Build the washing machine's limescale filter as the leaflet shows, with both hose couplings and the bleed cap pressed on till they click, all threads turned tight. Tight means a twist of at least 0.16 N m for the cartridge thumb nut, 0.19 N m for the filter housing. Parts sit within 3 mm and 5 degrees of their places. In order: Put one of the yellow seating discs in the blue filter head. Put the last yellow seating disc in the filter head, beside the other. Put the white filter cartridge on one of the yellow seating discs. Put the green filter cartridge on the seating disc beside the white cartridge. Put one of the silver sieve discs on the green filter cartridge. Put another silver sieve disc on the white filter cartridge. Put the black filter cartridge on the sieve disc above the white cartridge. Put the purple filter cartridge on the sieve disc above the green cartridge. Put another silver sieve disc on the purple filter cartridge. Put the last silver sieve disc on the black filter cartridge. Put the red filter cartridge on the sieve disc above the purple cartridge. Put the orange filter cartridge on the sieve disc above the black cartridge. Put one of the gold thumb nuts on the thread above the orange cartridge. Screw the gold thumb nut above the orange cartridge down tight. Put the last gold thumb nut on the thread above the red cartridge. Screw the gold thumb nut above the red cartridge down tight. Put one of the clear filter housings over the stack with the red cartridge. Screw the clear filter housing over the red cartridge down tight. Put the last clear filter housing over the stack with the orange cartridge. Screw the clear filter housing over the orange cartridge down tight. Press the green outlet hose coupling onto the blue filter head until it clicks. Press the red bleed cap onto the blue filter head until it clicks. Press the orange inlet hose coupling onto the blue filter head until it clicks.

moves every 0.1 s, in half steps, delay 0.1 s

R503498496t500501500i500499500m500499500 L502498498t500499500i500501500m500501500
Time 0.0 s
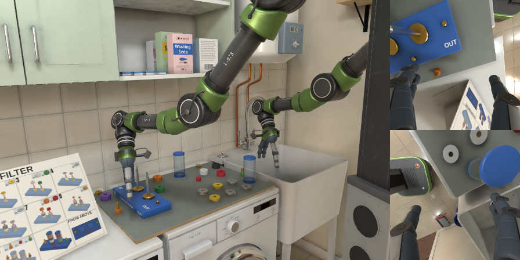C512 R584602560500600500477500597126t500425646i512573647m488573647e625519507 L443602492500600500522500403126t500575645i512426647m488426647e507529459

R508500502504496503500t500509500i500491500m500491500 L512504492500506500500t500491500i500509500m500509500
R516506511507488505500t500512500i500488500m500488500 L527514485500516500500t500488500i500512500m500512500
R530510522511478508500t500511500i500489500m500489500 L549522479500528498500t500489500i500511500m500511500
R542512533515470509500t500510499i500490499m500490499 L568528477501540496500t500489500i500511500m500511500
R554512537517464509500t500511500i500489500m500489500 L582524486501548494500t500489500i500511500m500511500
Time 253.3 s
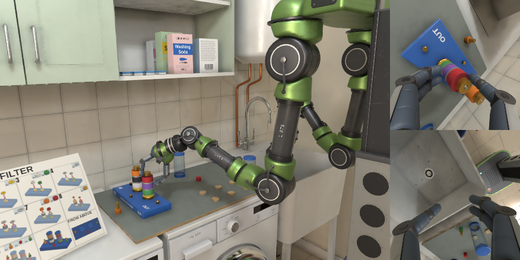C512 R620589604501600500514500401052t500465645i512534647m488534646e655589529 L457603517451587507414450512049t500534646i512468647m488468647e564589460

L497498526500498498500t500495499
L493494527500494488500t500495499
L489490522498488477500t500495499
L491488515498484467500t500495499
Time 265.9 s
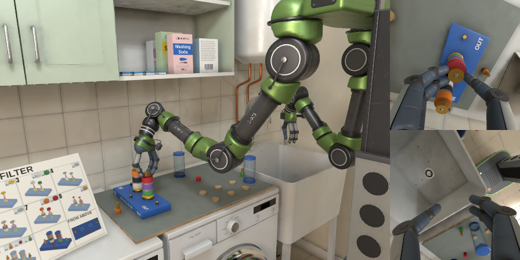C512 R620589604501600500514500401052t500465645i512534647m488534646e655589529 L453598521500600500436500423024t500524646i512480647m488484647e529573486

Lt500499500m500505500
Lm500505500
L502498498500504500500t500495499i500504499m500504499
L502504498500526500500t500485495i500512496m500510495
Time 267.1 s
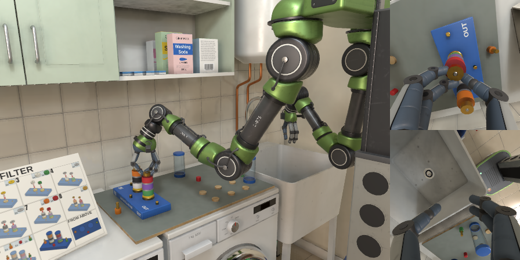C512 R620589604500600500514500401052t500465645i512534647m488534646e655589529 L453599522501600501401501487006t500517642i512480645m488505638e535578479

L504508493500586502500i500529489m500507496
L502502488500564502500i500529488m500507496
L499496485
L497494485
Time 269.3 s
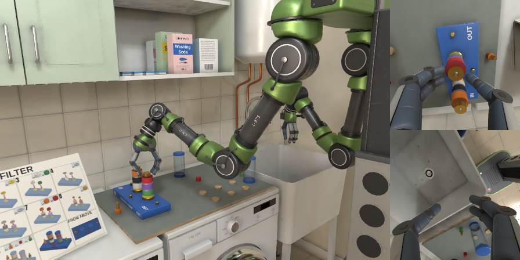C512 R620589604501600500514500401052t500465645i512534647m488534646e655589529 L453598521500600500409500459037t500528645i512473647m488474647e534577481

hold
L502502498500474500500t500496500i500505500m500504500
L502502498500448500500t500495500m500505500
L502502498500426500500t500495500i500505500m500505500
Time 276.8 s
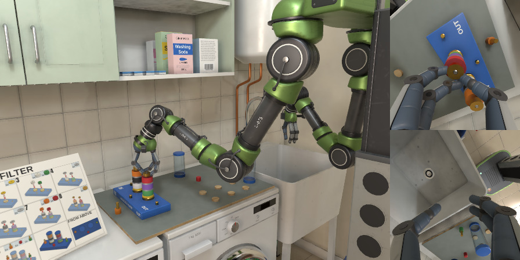C512 R620589604500600500514500401052t500465645i512534647m488534646e655589529 L454599523501600500400501510003t500514641i512481645m488508638e536579478

L498496489502540502500
hold
Li500535484m500508495
hold
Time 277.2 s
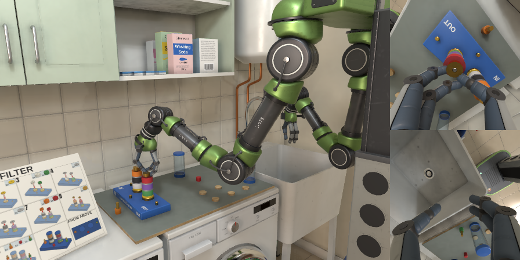C512 R620589604500600500514500401052t500465645i512534647m488534646e655589529 L454599523501600500403501526001t500512641i512480646m488508638e536580476

hold
hold
L494498487t500476486i500532486
Lt500477487i500530487
L493496486t500485492i500523491m500499500
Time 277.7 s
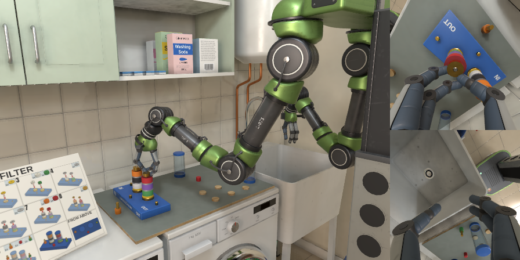C512 R620589604500600500514500401052t500465645i512534647m488534646e655589529 L454599523501600500404501527000t500511641i512481646m488508638e537580476

L493496486500496502500t500502501i500506497m500480506
L493494486500474502500t500515504i500494500m500473507
L494494487500450502500t500517504i500493500m500475507
L496496487500428502500t500517504i500493500m500479504
L499496496500418500500t500508502
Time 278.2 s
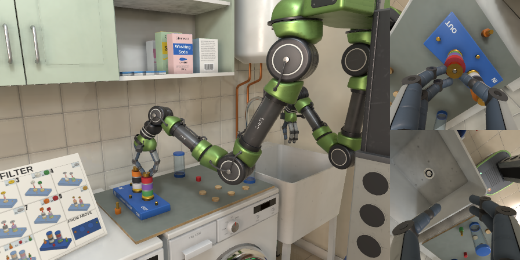C512 R620589604500600500514500401052t500465645i512534647m488534646e655589529 L453598521500600500401500512027t500524645i512475647m488484645e536579477

L500498498500414500500t500502500i500499500
L502498500498418500500t500498499
L502498500498438502500
Lt500499500
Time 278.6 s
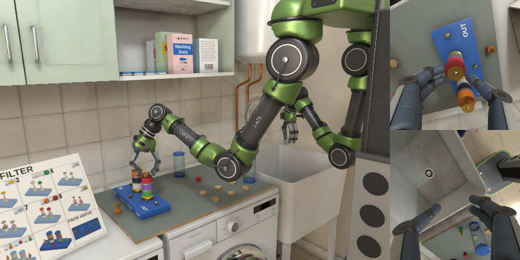C512 R620589604501600500514500401052t500465645i512534647m488534646e655589529 L453598521501600501405501470037t500528645i512473647m488475647e534577481

hold
hold
hold
hold
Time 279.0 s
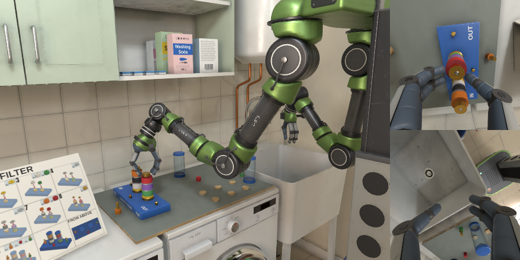C512 R620589604501600500514500401052t500465645i512534647m488534646e655589529 L453598521500600500409500459037t500528646i512473647m488474647e533577482

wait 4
L502498500
hold
hold
L502500498502474500500t500495500i500505500m500505500
L505502497502448500500
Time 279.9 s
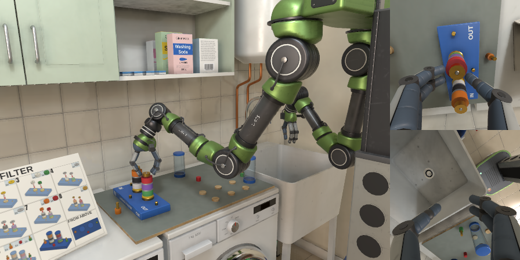C512 R620589604501600500514500401052t500465645i512534647m488534646e655589529 L453598521500600500409500458035t500527646i512474647m488475647e533577482

L505502497500426500500t500495500i500505500m500505500
L502500498500422500500t500499500i500505500m500505500
L502500498498440500500i500505500m500505500
Lt500499500i500505500m500505500
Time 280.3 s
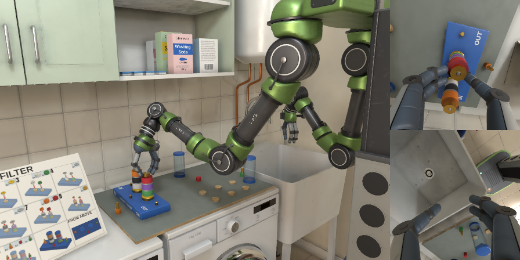C512 R620589604501600500514500401052t500465645i512534647m488534646e655589529 L453598522500600500431500428027t500525646i512480647m488481647e530574485

L507498495500482500500i500505500m500505500
Li500505500m500505500
Li500505500m500505500
Lt500498499i500505500m500505500
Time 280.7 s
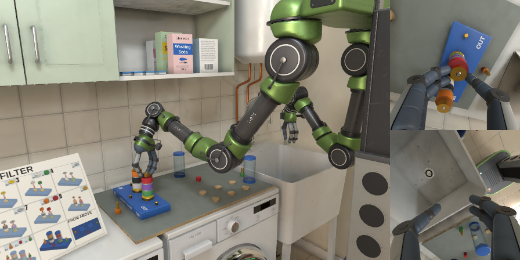C512 R620589604501600500514500401052t500465645i512534647m488534646e655589529 L453598521499600500436500423024t500527646i512485647m488487647e529573486

L504500499i500500499m500505500
Li500500499m500505500
Lt500498499m500505500
L504500499500504500500m500505500
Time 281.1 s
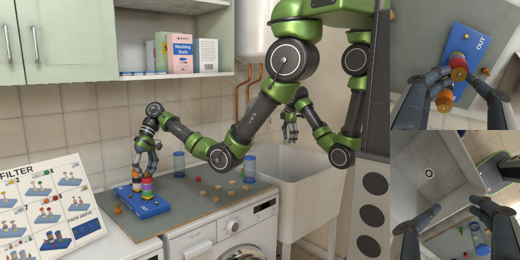C512 R620589604501600500514500401052t500465645i512534647m488534646e655589529 L453599521500600500437500422022t500527646i512485647m488492647e529573486

L504504499500524500500t500485495i500510496m500509495
L504508499500548500500t500472488i500520491m500517490
L502510498500566500500t500462481i500527486m500523485
L502510500500576500500t500464482i500527487m500520488
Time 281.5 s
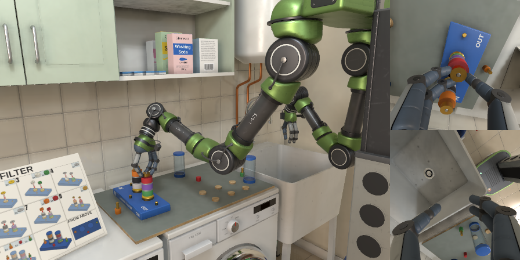C512 R620589604501600500514500401052t500465645i512534647m488534646e655589529 L453599521500600501424500435014t500524644i512486645m488499643e531575484

L502510498498580500500i500528487m500516491
L504510499500582500500m500502500
L504510499500582500500t500471486i500529487m500503499
L504510499500580502500
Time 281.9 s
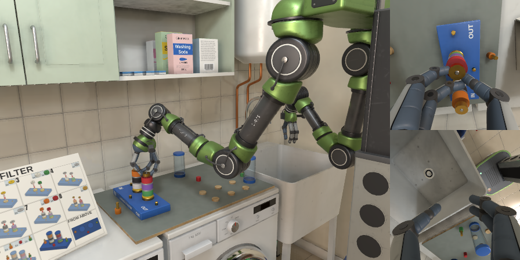C512 R620589604500600500514500401052t500465645i512534647m488534646e655589529 L453599522501600501404501470005t500519643i512483646m488511637e534577481

L503504496500560502500
L502498492500542502500t500476488i500534484m500506496
L500496492500546502500
L498496491500560502500
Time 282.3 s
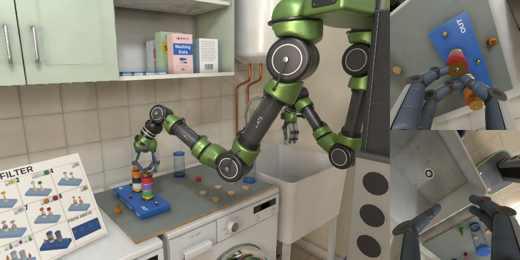C512 R620589604500600500514500401052t500465645i512534647m488534646e655589529 L454599523501600500400501499000t500515642i512484646m488511638e536579478

L498496491500554502500i500535483m500507496
L494498489502538502500
Lt500477487i500531486m500509495
Lm500510495
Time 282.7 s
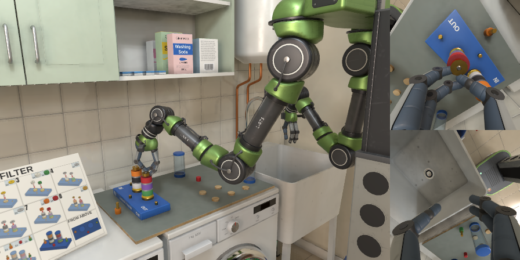C512 R621589604500600500514500401052t500465645i512534647m488534646e655589529 L455598523501600500402501521000t500510641i512488646m488509638e537580476

L488500489
Lt500478487i500530485m500511494
hold
hold
Lt500483490i500527487m500507496
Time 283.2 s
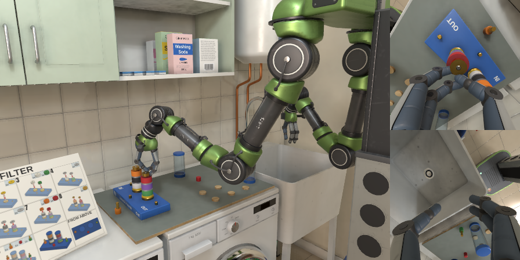C512 R621589604500600500514500401052t500465645i512534647m488534646e655589529 L455598523501600501403501522000t500508640i512487646m488509639e536580476

L488498487499498504500t500496498i500511495m500491503
L488498487499480504500t500513504i500493500m500474507
L488498487500464502500t500519505i500487500m500468507
L490498488500464502500t500520505i500486500
Lt500517503i500489499m500481503
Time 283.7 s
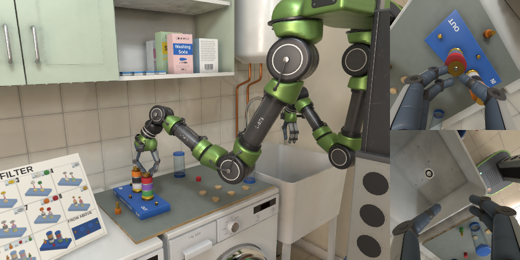C512 R620589604500600500514500401052t500465645i512534647m488534646e655589529 L453598522501600500400500509026t500523645i512476647m488483646e536579477

Lt500506501i500494500
Lt500501500i500499500
Lt500498500i500502500
Li500503500
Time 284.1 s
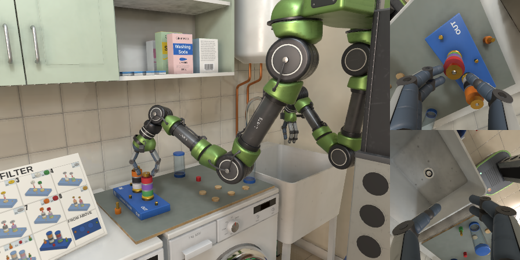C512 R620589604501600500514500401052t500465645i512534647m488534646e655589529 L453598522500600500400500504038t500528646i512472646m488474647e536579477

L502498498
hold
L503500496500490500500t500495500i500505500m500505500
L503502496500470500500
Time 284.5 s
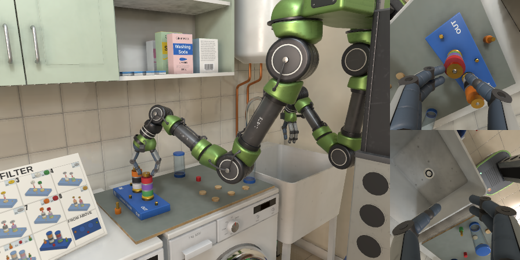C512 R620589604501600500514500401052t500465645i512534647m488534646e655589529 L453598522500600500400500504036t500527646i512474646m488474647e536579477

L502502498500452500500t500495500m500505500
L502500498500440500500t500495500i500505500m500505500
L502498498500444500500t500495500m500505500
Lt500497500i500504500m500505500
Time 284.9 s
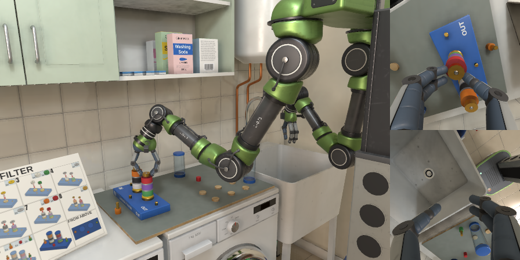C512 R620589604501600500514500401052t500465645i512534647m488534646e655589529 L453599521500600500403500478024t500522646i512480646m488481647e535578480

Lt500500499i500504500m500505500
Lt500500499i500505500m500505500
Li500499500m500505500
Li500499500m500505500
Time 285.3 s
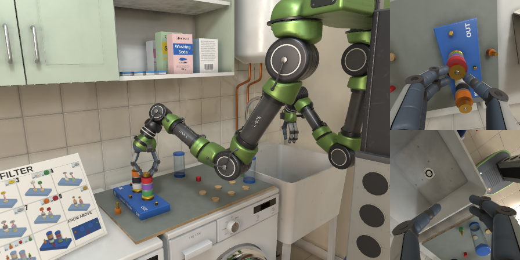C512 R620589604501600500514500401052t500465645i512534647m488534646e655589529 L453598521500600500405500469022t500523646i512482647m488486647e534578480

Lt500499500m500505500
Lm500505500
Lm500505500
Li500501500m500501500
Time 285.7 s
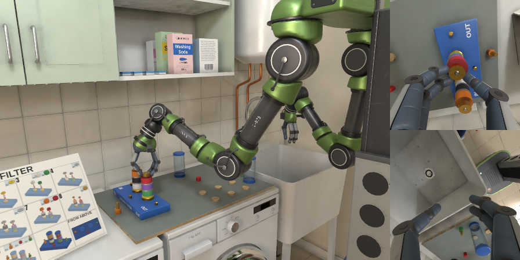C512 R620589604501600500514500401052t500465645i512534647m488534646e655589529 L453598521500600500405500469020t500523646i512481647m488491647e534578480

L502502498500504500500t500486495i500511496m500510495
L500508498500510500500t500473487i500521491m500520489
L500510498500518500500t500464480i500527487m500527484
L502512498500522500500
L504508499500522500500t500470484i500528488m500514492
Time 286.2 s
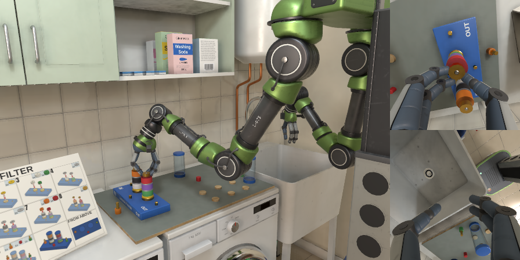C512 R620589604501600500514500401052t500465645i512534647m488534646e655589529 L453599522500600500403500475005t500518643i512482645m488508638e535578480

L507500497i500530487m500505498
L505496495500524502500t500473486
L505496497500546502500
L503496496500556502500
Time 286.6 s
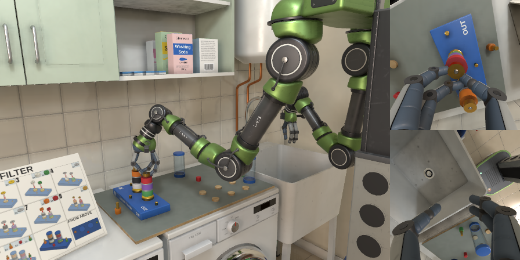C512 R620589604501600500514500401052t500465645i512534647m488534646e655589529 L453599522501600500401501486002t500515643i512482645m488510638e535579479

L503496494500544502500i500531486m500506496
hold
Li500532485m500507496
hold
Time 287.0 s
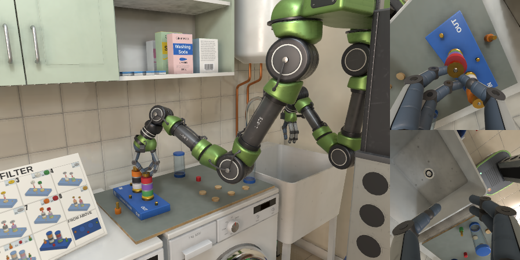C512 R620589604500600500514500401052t500465645i512534647m488534646e655589529 L454599523500600500400500507001t500513642i512481646m488510638e536579477

hold
L500498492500502500500
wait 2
Lt500476487i500533484
L499498494t500487495i500518494m500504498
L503498496t500499500i500501500m500501500
L502496498t500501500i500499500m500498500
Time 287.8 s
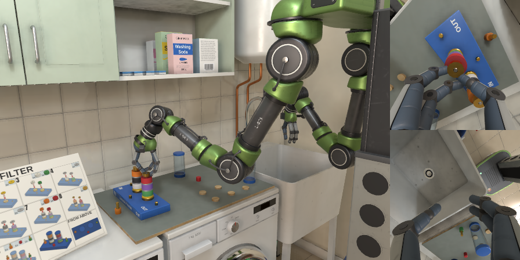C512 R620589604500600500514500401052t500465645i512534647m488534646e655589529 L454599523501600500400501508001t500514643i512481646m488510638e536579477

Lt500502499i500498499m500497500
L502496498t500503499i500497499m500495500
Lt500509501i500492500m500484504
L502494498500496500500t500514502i500487500m500475507
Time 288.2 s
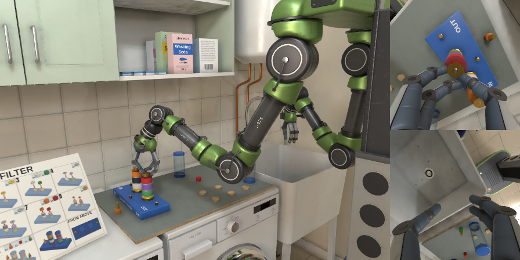C512 R620589604501600500514500401052t500465645i512534647m488534646e655589529 L454598522500600500400500508007t500517642i512478646m488507638e536579477

L500494500500488500500t500511502i500491500m500470507
L498494500500476500500i500497500m500476505
L498496500500468500500t500502501i500502500m500484503
L496496499500460500500t500501501
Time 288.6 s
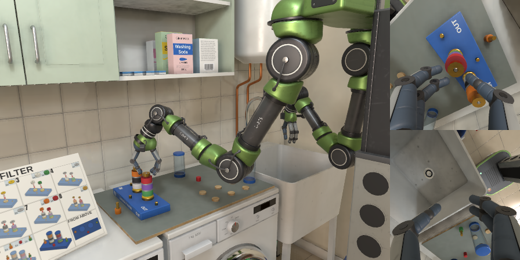C512 R620589604501600500514500401052t500465645i512534647m488534646e655589529 L453598522501600500400501501039t500529645i512469646m488477645e535579478

L496496499500456502500m500496501
L496496497500452502500
L496498497500450500500
L497498495500450500500m500499500
